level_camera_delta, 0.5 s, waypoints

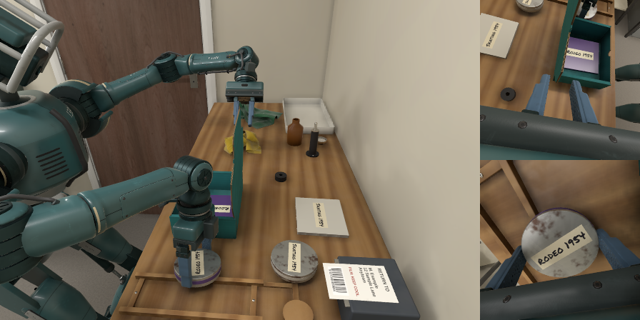R -102 511 436, -2 98 -20, 26 20 95, 98. L 2 342 805, -7 72 -69, -99 0 11, 30. Base. Camera 539, -1 50 86, 100 2 0

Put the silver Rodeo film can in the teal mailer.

R500437507514505498489 L500505494500500500500 B500500500
